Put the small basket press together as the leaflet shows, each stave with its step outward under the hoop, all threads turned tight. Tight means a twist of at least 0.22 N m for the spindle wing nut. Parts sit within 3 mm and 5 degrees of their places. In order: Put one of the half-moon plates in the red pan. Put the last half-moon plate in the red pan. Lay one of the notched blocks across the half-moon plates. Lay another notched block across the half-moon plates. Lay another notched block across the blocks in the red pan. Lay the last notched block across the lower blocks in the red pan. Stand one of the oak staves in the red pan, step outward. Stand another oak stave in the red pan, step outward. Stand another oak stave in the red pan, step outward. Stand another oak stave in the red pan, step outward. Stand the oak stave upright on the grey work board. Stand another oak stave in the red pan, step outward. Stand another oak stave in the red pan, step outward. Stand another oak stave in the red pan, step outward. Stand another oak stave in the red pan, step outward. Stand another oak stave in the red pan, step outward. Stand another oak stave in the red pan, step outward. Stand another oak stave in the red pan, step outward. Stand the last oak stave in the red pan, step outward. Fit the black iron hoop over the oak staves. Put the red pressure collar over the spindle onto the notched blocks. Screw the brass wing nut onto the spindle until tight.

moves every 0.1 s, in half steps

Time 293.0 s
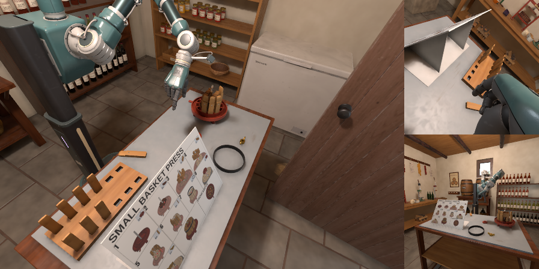C546 R489621416498600499461499408051t515502625i515593626m506544575r490540566l478539560e449531494

R452532479500558500500t500511500i500489500
R446534477500566500500t500513500i500490500
R442536477500568500500t500506500i500490500
R440538476500568500500t500504500i500496500
R442538477500568500500t500502500i500496500
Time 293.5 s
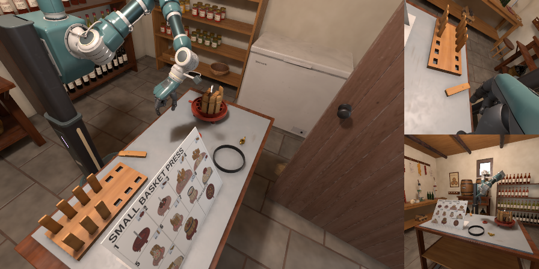C546 R475631410499600500415499447032t515514625i515579626m506544575r490540566l478539560e463539489

R442536477500570500500
R442536479500570500500t500499500
R442536479500568500500t500505499i500493499m500500498r500500498l501500499
R442536477500568500500t500499500i500499500m500500499r500500499l501500500
R442538477500568498500t500501500
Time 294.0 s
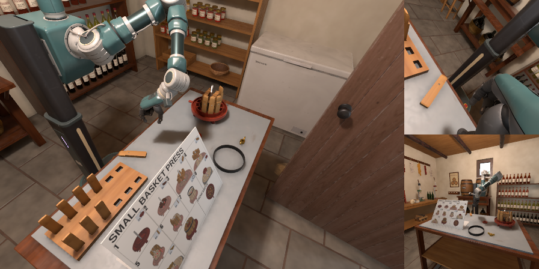C546 R460641404499600500400499509028t515517624i515575625m506544573r490540565l479539559e478545473

R442538477500568498500m500500501r500500501
R442536479500568500500
R442536479500570500500
R442538479500568500500
R442538477500568500500
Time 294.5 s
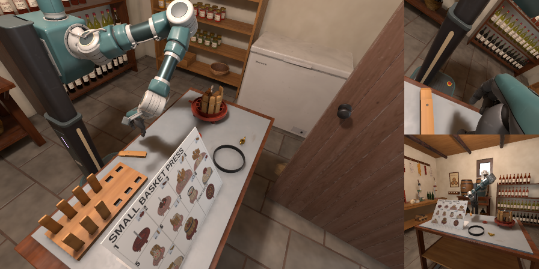C546 R446651398500600500425500566029t515516624i515576626m506544574r490540566l479539560e489553446

R442536477500568500500
R442536479500568500500
R444538479500568500500
R446538479500568500500
R448538481500562500500
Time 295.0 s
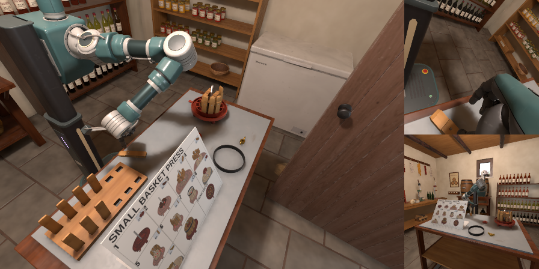C546 R431661392499600500479499598029t515516624i515576626m506544574r490540566l479539560e490568416

R455534486498550500500
R471526491498532500500
R486518497500518500500
R496508502
hold
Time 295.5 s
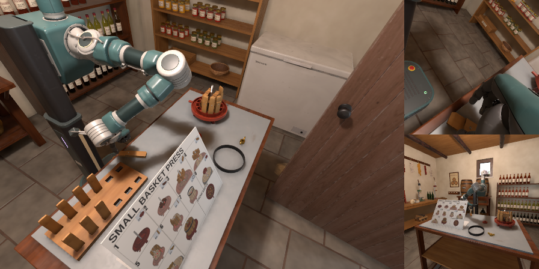C546 R426666390500600500501500600029t515516624i515576626m506544574r490540566l479539560e487578402

hold
hold
R500510500
R500522500
R500536500
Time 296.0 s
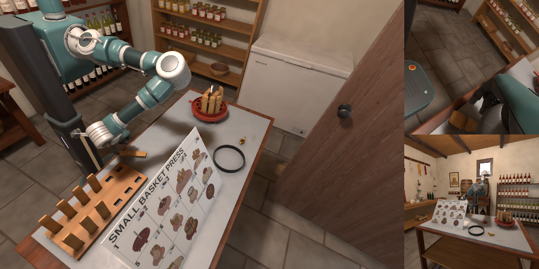C546 R426670390500600500501500600029t515516624i515576626m506544574r490540566l479539560e486579402

R500546500
R500542500
R498530502
R498518502
R498508502
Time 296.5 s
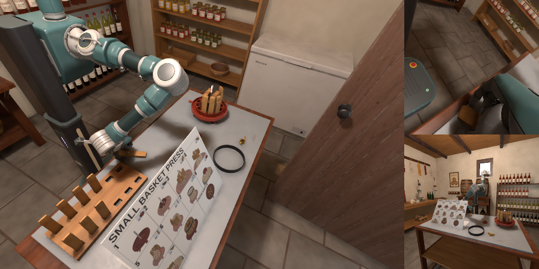C546 R426678389500600500501500600029t515516624i515576626m506544574r490540566l479539560e484583398

hold
R500500502
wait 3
R498502502
hold
hold
R500500502
Rt500501500
Rt500504500i500497500
Rt500506500i500494500
hold
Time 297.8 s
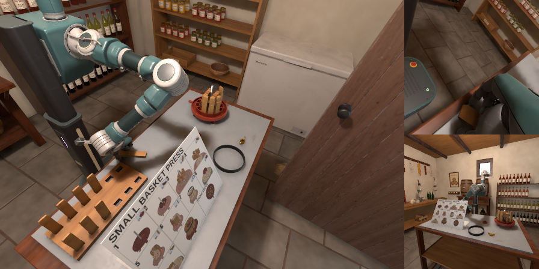C546 R426679389500600500501500600025t515518624i516574626m506543574r490540566l479539560e484583398

Rt500505500i500494500
Rt500505500i500494500
Ri500494500
Rt500505500i500494500
Rt500505500i500494500
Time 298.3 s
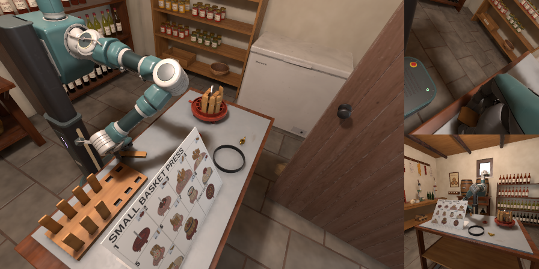C546 R426678389500600500501500600016t515524625i516566626m506543574r490540566l479539560e484583398

Rt500506500i500493500
Rt500503499i500496499
Rt501507498i501492497m500500498r500500498l500500498
Rm500500497r500500497l500500497
Rt501509498i501492498
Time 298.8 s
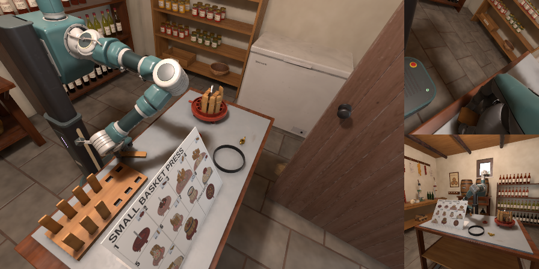C546 R426679389500600500501500600013t515525624i516563626m506544572r490540564l479539557e484583398

Rt500508499m500500497r500500497l500500497
hold
Rm500500497r500500497l500501498
hold
Rm500500497r500501498l500501499
R500498502
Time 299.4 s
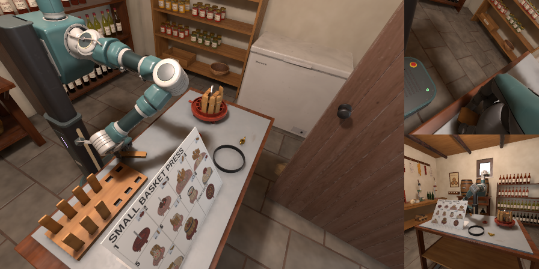C546 R426678389500600500501500600013t515525625i516563626m506544568r490540560l479540554e484583398

R500494502
R500484500
R500478502
R502476502
R502474502
